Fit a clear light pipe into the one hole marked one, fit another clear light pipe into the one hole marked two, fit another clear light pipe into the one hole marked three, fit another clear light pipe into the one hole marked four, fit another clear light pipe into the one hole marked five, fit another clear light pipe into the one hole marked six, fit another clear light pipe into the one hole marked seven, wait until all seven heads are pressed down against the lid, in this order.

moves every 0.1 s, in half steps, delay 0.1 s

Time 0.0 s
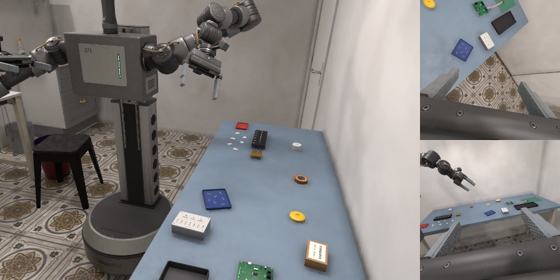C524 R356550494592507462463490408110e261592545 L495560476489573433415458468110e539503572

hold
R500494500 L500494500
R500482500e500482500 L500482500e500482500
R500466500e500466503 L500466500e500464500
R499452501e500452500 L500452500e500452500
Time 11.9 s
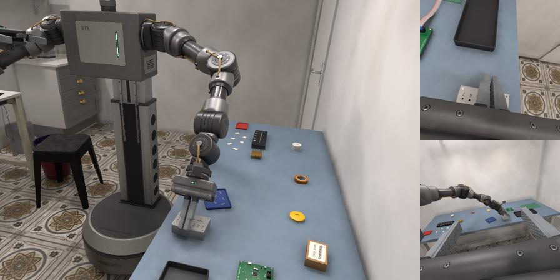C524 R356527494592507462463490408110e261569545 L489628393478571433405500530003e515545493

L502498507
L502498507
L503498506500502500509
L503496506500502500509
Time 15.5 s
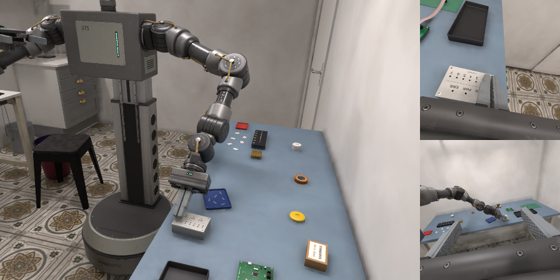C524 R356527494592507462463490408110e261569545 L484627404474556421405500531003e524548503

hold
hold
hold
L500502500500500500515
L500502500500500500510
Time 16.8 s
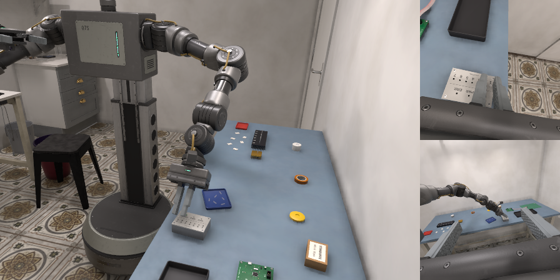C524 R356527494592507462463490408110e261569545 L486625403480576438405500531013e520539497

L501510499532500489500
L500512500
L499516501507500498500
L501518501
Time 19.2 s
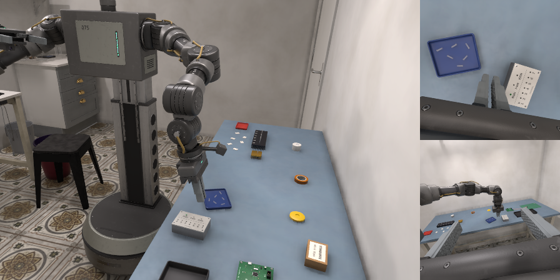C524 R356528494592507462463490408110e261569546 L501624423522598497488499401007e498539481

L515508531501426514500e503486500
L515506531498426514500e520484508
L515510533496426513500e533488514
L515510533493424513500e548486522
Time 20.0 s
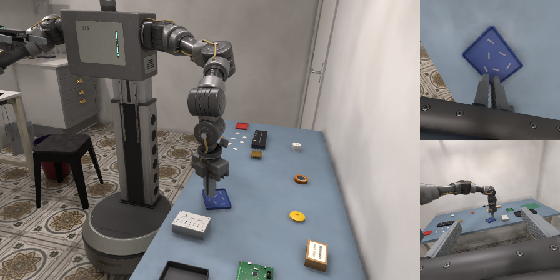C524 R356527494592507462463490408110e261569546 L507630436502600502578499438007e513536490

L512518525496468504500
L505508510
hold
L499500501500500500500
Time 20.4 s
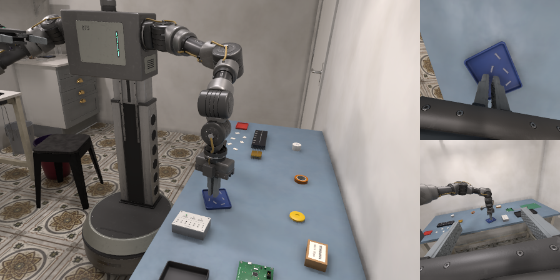C524 R356527494592507462463490408110e261569545 L509632439500600500586500449007e518538494

hold
hold
L509500511500498500500
L514502521500494500500
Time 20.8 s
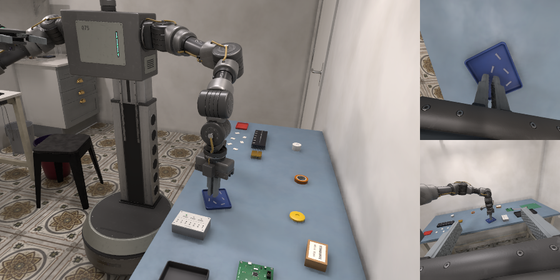C524 R356527494592507462463490408110e261569545 L509632440500600500586500450007e518538495

L515506525
L512506522
L509508517
L505510510
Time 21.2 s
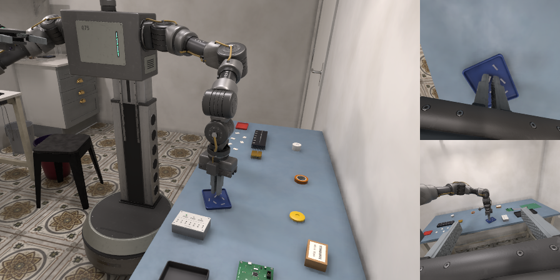C524 R357527494592507462463489408110e261569545 L512633444500600500588500452007e522538498

L502512504
L500510500
L500508500
hold
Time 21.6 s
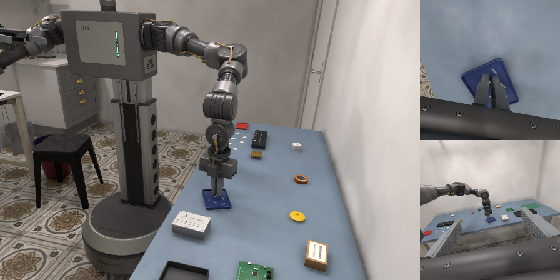C524 R356528494592507462463490408110e261569545 L512636445500600500588500452007e522539498

hold
hold
L500500500500500500493
hold
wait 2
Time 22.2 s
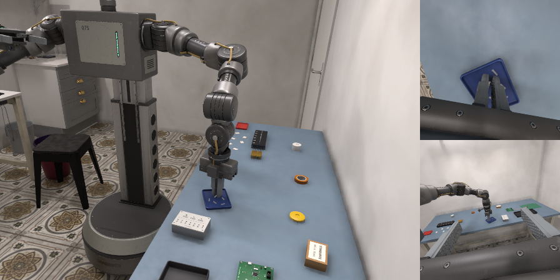C524 R356527494592507462463490408110e261569545 L512636445500600500588500452002e522539498

hold
hold
L500476497501506499509
L498454493503516497500
L495448482507536495500
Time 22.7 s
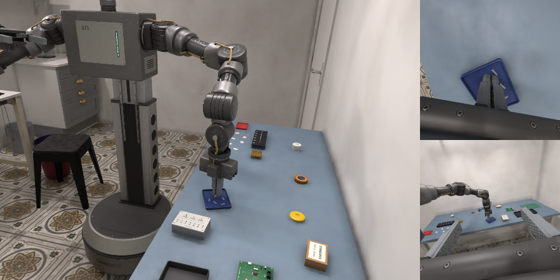C524 R357527494592507462463490408110e261569545 L512633444500600500586500449002e522537498

L490458472511556491509e453468451
L487470464514568488509e434468439
L487478458512572484509
L487486461511572483509
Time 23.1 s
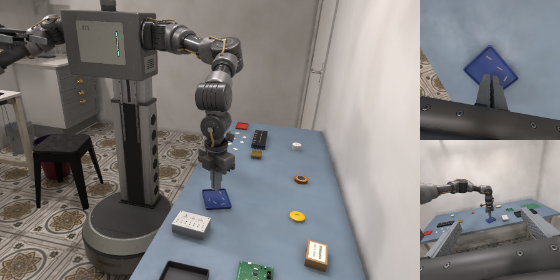C524 R356528494592507462463490408110e261569546 L510625438507600506561500421003e511531488

L489492462508572483509
L489496465505572483509
L487498464502572483500
L486498465501572482509
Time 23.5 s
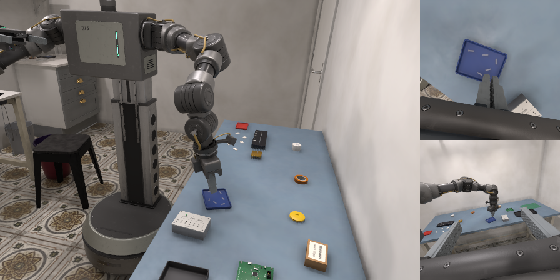C524 R356527494592507462463490408110e261569545 L508624431522598504515500401003e502530482

L486498465498570482500
L486498468495570482500
L486500468494570483500
L486498468492572485500
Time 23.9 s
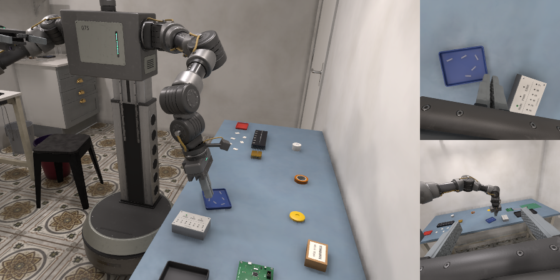C524 R356528494592507462463490408110e261569545 L505624424532594488467500406003e501528482

L485500467491572486500
L483500468488570486500e542504525
L483498468487572488500e551512533
L483498468484570491500e555510538
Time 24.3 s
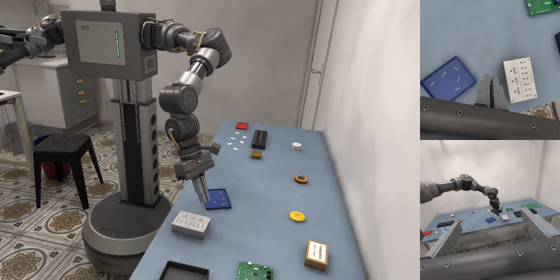C524 R356527494592507462463490408110e261569546 L502624417531589467426500433003e508528486

L482500470483572492500e557510542
L480500468483572495500e550512541
L482498467481570496500e545516539
L479498464482572499500e541524538
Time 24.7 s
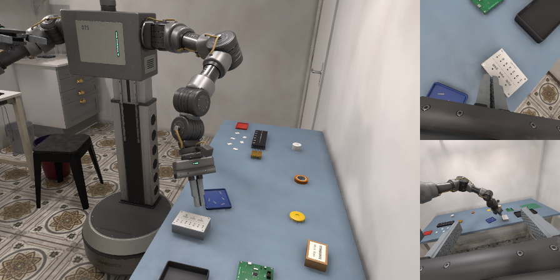C524 R356527494592507462463490408110e261569545 L498623411514583446403500476003e517530493

L477500463480572501500
L479498458482564502500
L480500460486554503500
L485498472492534503500
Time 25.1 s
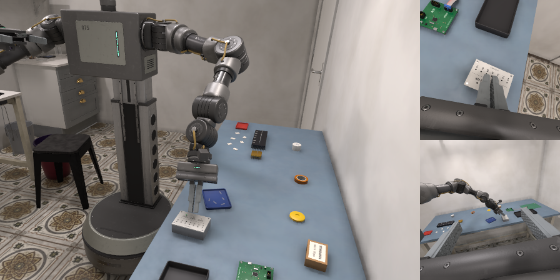C524 R357527494592507462463489408110e261569546 L494623403486576436402500521003e520534496

hold
hold
hold
L500500500500500500500
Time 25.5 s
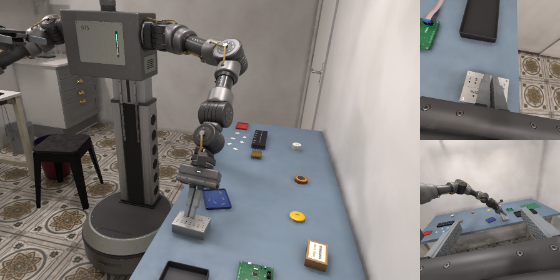C524 R356528494592507462463490408110e261569546 L492623401479574436405500531003e520535496

L497502489499500501500
L489504471496500502500
L483508462493500502500
L484514464493500502500
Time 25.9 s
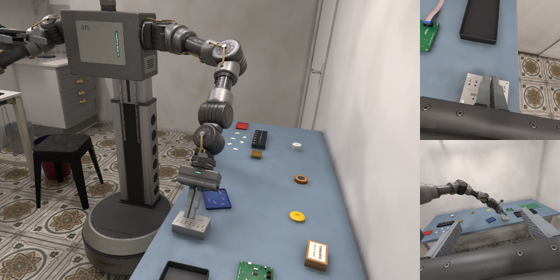C524 R356527494592507462463489408110e261569546 L491624398478573435405500531003e517537493

L489518474
L497520489497500500500
L500516500
L505508507
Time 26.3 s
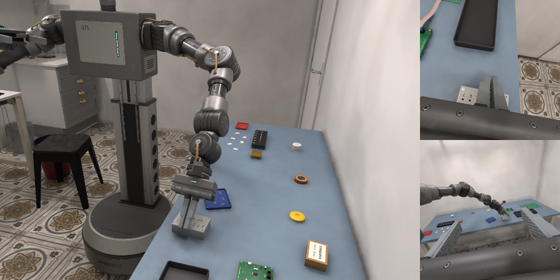C524 R356528494592507462463490408110e261569546 L489628393478571433405500532003e513541491

L502500507
L502498507
L502498507
L502496507500500500509
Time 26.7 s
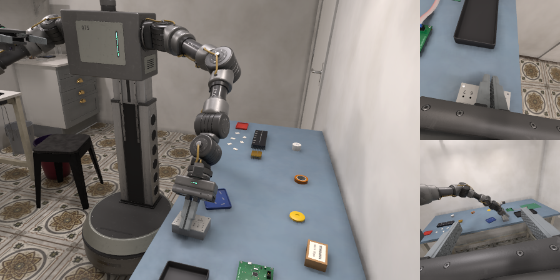C524 R356527494592507462463490408110e261569546 L490628394478571433405500532004e514541492

L502496507500500500509
L502496504
L502496504500500500509
L500498503500500500509
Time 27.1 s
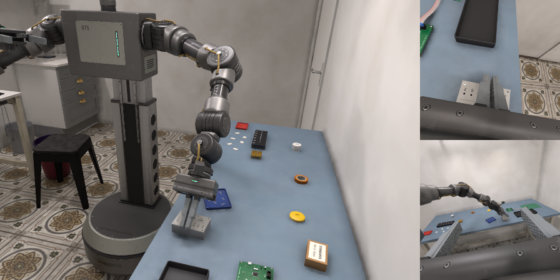C524 R356527494592507462463490408110e261569546 L490627396478571433405500532004e515540493

hold
hold
L499492499500500500490
L498484496
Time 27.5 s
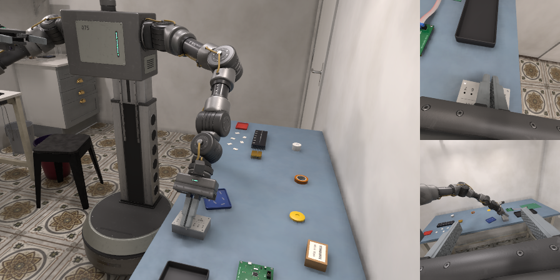C524 R356527494592507462463490408110e261569546 L490627396478571433405500531004e516540493

L498482496
L499488501
L498494511499500501500
L494498521494500503500
